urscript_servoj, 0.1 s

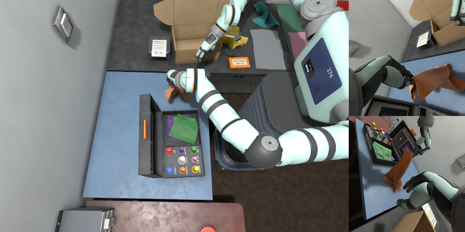R joints 61 85 -67 129 68 -46 52, 443 -215 161, 8 5 -100, 82 57 9, 29, tips 13 19 104, 18 60 105, 3 60 105. L joints 92 32 -82 76 89 -47 36, 589 -54 187, 6 -7 -100, -68 73 -10, 0, tips 11 -31 104, 18 -40 105, 4 -34 103. Torso joints 264. Base. Camera 601 379 870, -2 -39 -92, -100 1 2
servoj([1.0699, 1.4776, -1.1758, 2.2463, 1.1925, -0.7971, 0.8992]) # right
rq_move(164) # right
set_thumb([0.013, 0.019, 0.104]) # right
set_index([0.018, 0.060, 0.105]) # right
set_middle([0.003, 0.060, 0.105]) # right
servoj([1.6031, 0.5561, -1.4278, 1.3309, 1.5486, -0.8216, 0.6310]) # left
rq_move(255) # left
set_thumb([0.011, -0.031, 0.104]) # left
set_index([0.018, -0.040, 0.105]) # left
set_middle([0.004, -0.034, 0.103]) # left
set_torso([0.264])
set_base([0.000, 0.000, 0.0000])

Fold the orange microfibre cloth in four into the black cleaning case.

servoj([1.0693, 1.4768, -1.1759, 2.2460, 1.1913, -0.7970, 0.8998]) # right
set_thumb([0.012, 0.018, 0.104]) # right
set_middle([0.004, 0.061, 0.105]) # right
servoj([1.6390, 0.5406, -1.4272, 1.3151, 1.5714, -0.8620, 0.6756]) # left
rq_move(254) # left
set_thumb([0.015, -0.056, 0.093]) # left
set_index([0.016, -0.024, 0.097]) # left
set_middle([0.004, -0.030, 0.101]) # left
